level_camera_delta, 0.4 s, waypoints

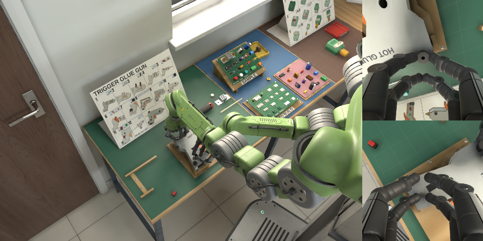R 68 1191 669, -53 85 -7, -12 0 99, 6, tips 18 -11 147, 18 10 146, -18 11 146, -18 -11 146. L -28 1198 788, -2 100 7, -96 0 -27, 14, tips 18 15 147, 18 -15 146, -18 -6 143, -18 7 143. Base. Camera 2009, 0 81 58, 100 0 0

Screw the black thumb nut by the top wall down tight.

R502506500500500500500t500500500i500500500m500504503r500496502 L516500496500611500486t500491497i500512495m500503498r500497498 B500500500
